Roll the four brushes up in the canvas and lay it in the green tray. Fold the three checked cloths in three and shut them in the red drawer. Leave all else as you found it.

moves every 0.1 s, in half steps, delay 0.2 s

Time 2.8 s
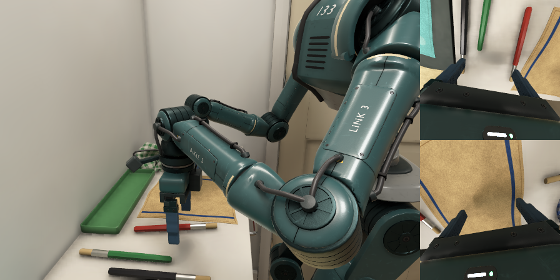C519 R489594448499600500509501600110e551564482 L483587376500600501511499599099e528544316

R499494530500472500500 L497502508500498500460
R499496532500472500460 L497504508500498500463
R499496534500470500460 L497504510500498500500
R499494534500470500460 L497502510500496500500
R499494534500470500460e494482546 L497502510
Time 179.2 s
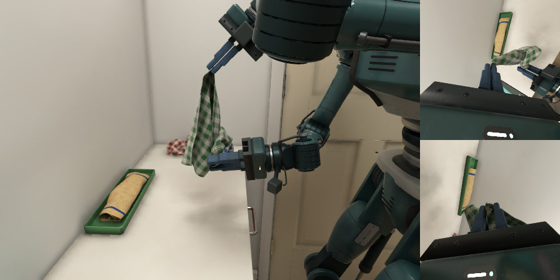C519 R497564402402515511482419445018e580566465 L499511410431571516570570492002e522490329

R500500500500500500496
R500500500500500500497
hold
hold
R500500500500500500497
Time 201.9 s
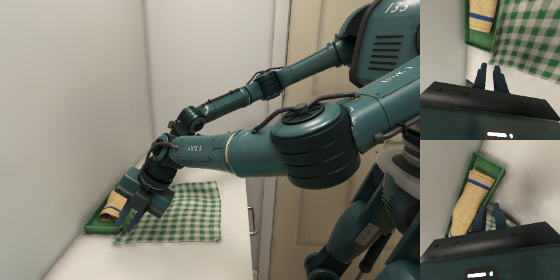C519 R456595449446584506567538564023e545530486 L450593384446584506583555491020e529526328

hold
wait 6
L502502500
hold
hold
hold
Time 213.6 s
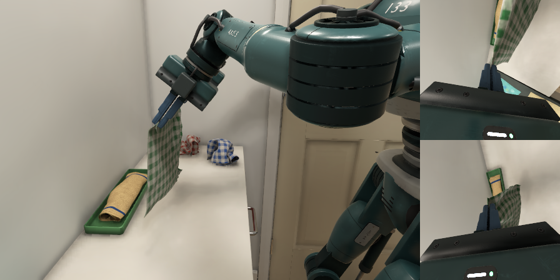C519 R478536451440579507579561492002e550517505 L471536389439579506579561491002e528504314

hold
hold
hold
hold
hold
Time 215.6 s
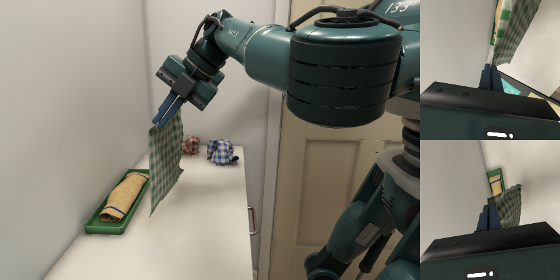C519 R478536451440579507579561492002e550517505 L471536389439579506579561491002e528504314

hold
hold
hold
hold
hold
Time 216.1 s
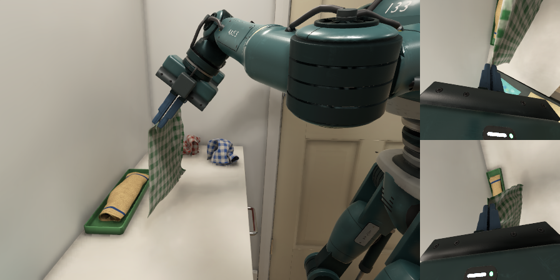C519 R478536451440579507579561492002e550517505 L471536389439579506579561491002e528504314

hold
hold
hold
R498506500500500498500 L500508500500500498500
R498514500500500496500 L502518500
R502522498500500496500 L504528500498500496500
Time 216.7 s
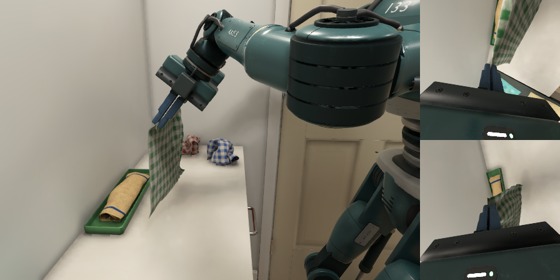C519 R478536451440579507579561492002e550517505 L471536389439579506579561491002e528504314

R504526498498500496500 L508538499499500494500
R506530499498500496500 L510544499501500494500
R510532501499500494500 L512544497501500494500
R516532500499500494500 L518542496499500494500
R522532498499500494500 L524538496499500494500
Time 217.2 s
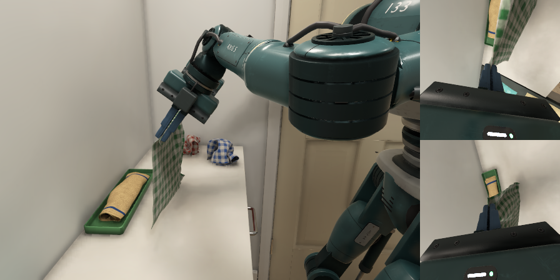C519 R479542450443582507581557491002e551520505 L473544389443582506581557491002e528507314

R530530497499500492500e509506507 L530536497499500492500
R537530495499500490500 L535532495499500492500
R539530496499500492500 L537530495499500492500
R539530496501500492500 L539530496499500492500
R541530496501500490500 L539530496499500490500
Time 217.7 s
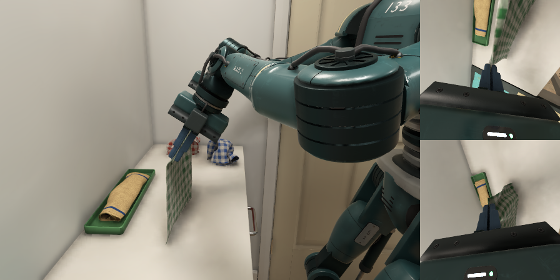C519 R486551450449586506585551491002e553523506 L480555388449586505585552490002e530512313

R541530496499500490500 L539530496499500490500e507508489
R541528496499500490500 L541528496499500490500e505502490
R543526496499500490500 L541528496499500490500e507508493
R543526496499500490500 L541528494499500490500
R541528494499500490500 L541528496499500490500
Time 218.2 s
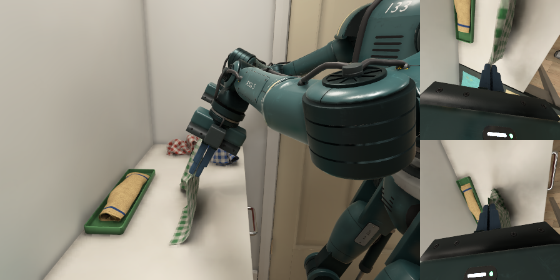C519 R497559448457590505590544491002e557527508 L491563387456590505589544490002e532514311

R539526494499500490500 L537526495499500490500
R537524495499500492500e509506507 L535524495499500490500
R528518499499502494500 L526516497499500492500
R518512500499500494500 L516512498
R508506499 L508506499500500498500
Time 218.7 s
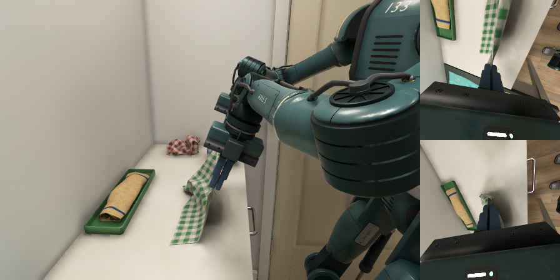C519 R507565447464593505593536490002e561530510 L501570386464593504593536489002e534518309

hold
hold
hold
hold
hold
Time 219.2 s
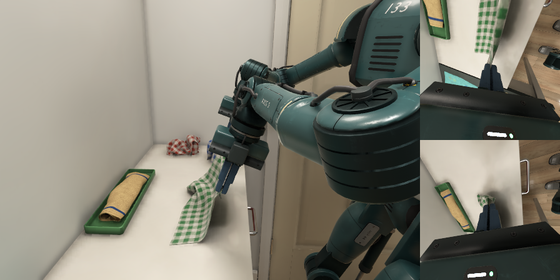C519 R511568447467594504594533490002e561531510 L504572385467594504594534489002e535519309

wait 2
R502494500 L502494500
R504486500502500502500 L506484499500500502500
R508476499501500506500 L508474499499500506500
R510468499501500508500 L510468499501500508500
R512462499501500510500 L512464499501500510500
R512460499501500510500 L512462499501500512500
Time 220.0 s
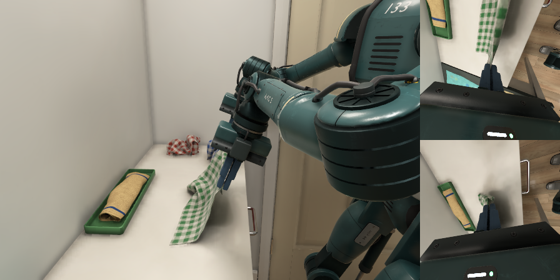C519 R511565447465594504593535490002e561530510 L505569385465593504593536489002e535518308

R512458499501500512500 L510458499501500512500
R510458499501500512500 L508458499501500510500
R506458501501500512500 L506458499501498510500
R502458500501502512500e490482501 L502458500501500512500
R500460500501502510500e488480501 L500460500501500512500
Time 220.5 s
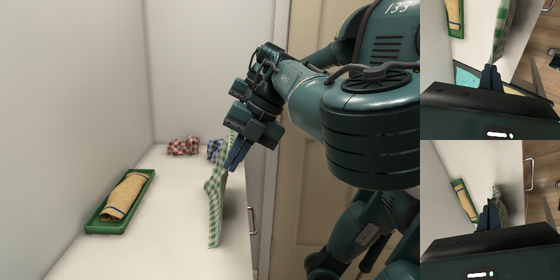C519 R515553447455589505589545491002e561527512 L508558385455589505588545489002e535515307

R500464500503500510500 L500464500501500510500
R498472500501500508500 L500472500501500508500
R498480500501500506500 L498480500501500506500
R500490500 L498490500
hold
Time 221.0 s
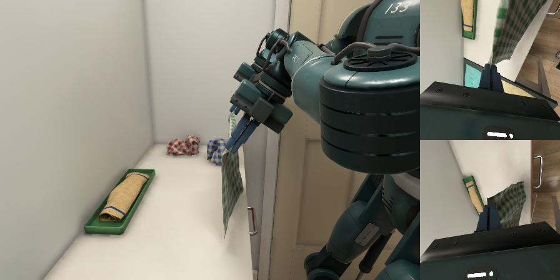C519 R515543447446584506584554491002e558523512 L508547385446584506584554490002e533511307

hold
hold
hold
hold
hold
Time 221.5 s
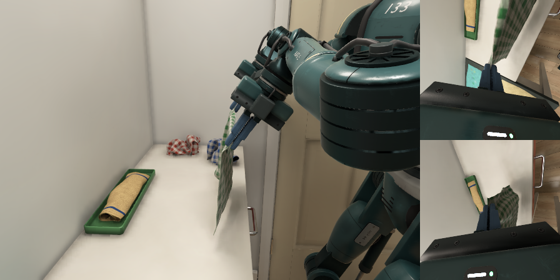C519 R515542447445583507583555491002e558523511 L508546385445583506583555490002e533510307

hold
hold
hold
hold
hold
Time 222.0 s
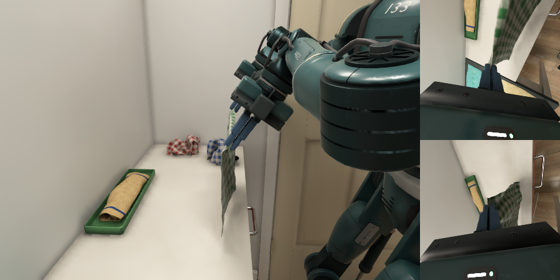C519 R515542447445583507583555491002e558523511 L508546385445583506583555490002e533510307

hold
hold
hold
hold
hold
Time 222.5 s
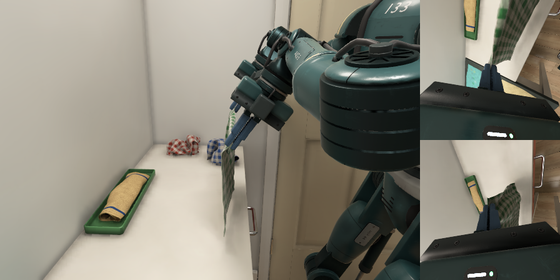C519 R515542447445583507583555491002e558523511 L508546385445583506583555490002e533511307

hold
hold
hold
hold
R492502501500500498500 L492502501e498490500
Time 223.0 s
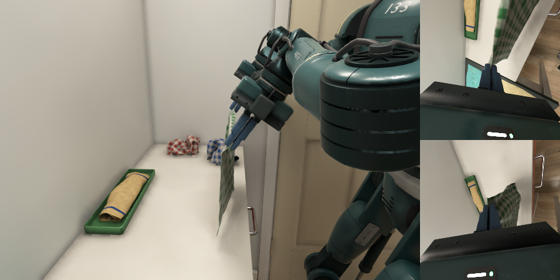C519 R515542447445583507583555491002e558523511 L508546385445583506583555490002e533510307

R482506502 L482504502500500498500e498490500
R472512503500500498500 L474510503500500496500e500500502
R468516503498500496500 L468516503498500496500
R463520505499500494500 L461522504498500496500
R461524504499500494500 L461526504501500494500
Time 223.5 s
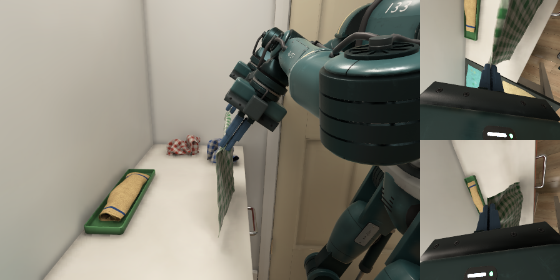C519 R511544447447584507584554491002e558523511 L505547385447584506584554490002e533509307

R461528504499500492500 L461528504501500492500
R463530505499500490500 L461528504499500490500
R463530507499500490500 L463530505499500490500
R463530505499500490500 L464530503499500490500
R465530505497498490500 L466530503499500490500
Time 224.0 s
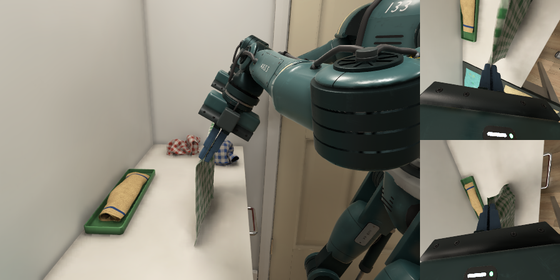C519 R501551448454588506588547490002e556524509 L494555387453588505588547490002e532512309

R465530505499500490500 L466530503499500490500
R465530505499500490500 L466532503499500490500
R465532505499500490500e487498487 L464532503499500490500
R465532505499500492500 L464532503499500490500
R465530505499500492500 L465532505499500490500
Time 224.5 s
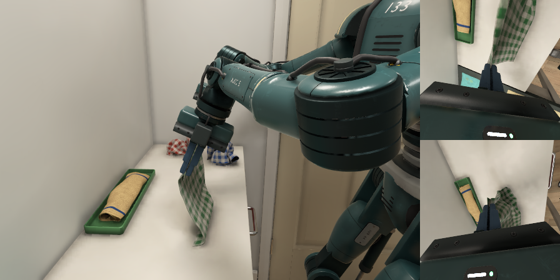C519 R491559449463593505592537490002e554526505 L484563388462592504592538489002e530514314

R470528503499500490500 L470530503499500490500
R472526503499500492500 L472526503499500492500
R478520502499500494500 L478520502499500494500
R486512503 L486514501
R494504501500500498500 L494506501500500498500
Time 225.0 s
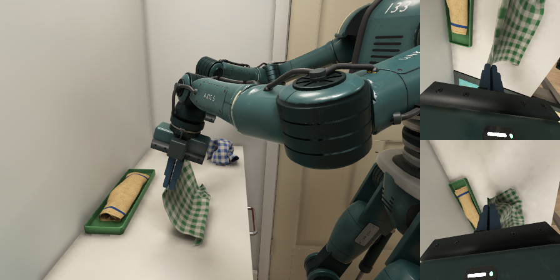C519 R481568450472596504595529490002e550526500 L475572389471596503595529489002e528516321

hold
hold
hold
L500500498
hold
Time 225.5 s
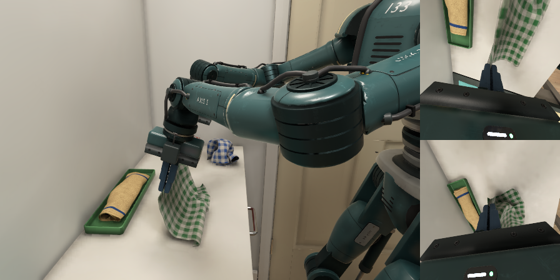C519 R480569451473596503596527490002e549526498 L473573389473596503596527489002e527517323

hold
hold
R502496500 L504494500
R506488499502500502500 L508484501500500502500
R512476499502500504500 L512472499500500504500
R518466498499500506500 L516464498499500506500
